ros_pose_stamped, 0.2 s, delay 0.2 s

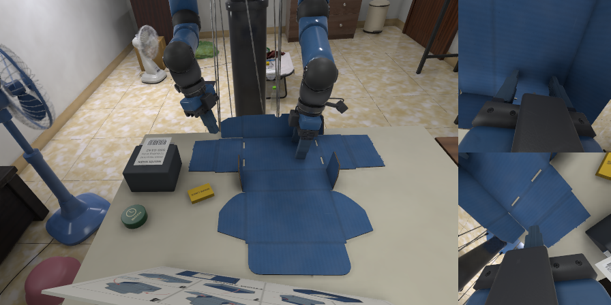R 475 -116 868, 7 28 -96, 81 -58 -11, 0. L 512 133 816, 0 -13 -99, -100 1 0, 64. Base. Camera 1109 -7 1323, -75 -8 -65, -4 100 -8
right_pose: {position: {x: 0.4754, y: -0.1156, z: 0.8678}, orientation: {x: -0.883, y: -0.446, z: -0.094, w: 0.109}}
right_gripper: {position: 0.0000}
left_pose: {position: {x: 0.5118, y: 0.1328, z: 0.8164}, orientation: {x: 0.702, y: -0.709, z: 0.048, w: 0.047}}
left_gripper: {position: 0.0640}
base: {forward: 0.0000, left: 0.0000, turn_left: 0.000}

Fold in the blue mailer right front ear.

right_pose: {position: {x: 0.3964, y: -0.1204, z: 0.8560}, orientation: {x: -0.758, y: -0.646, z: -0.065, w: 0.068}}
right_gripper: {position: 0.0002}
left_pose: {position: {x: 0.5110, y: 0.1323, z: 0.8061}, orientation: {x: 0.701, y: -0.710, z: 0.051, w: 0.051}}
left_gripper: {position: 0.0641}
